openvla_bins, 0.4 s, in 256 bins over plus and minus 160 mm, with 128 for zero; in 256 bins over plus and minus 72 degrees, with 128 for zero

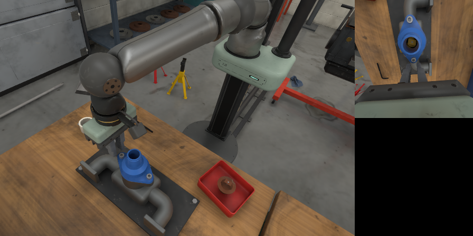R -155 77 530, -11 68 72, -58 55 -60, 15. Base. Camera 583, 11 -68 -73

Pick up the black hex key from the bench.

128 100 154 119 137 119 55 128 128 128
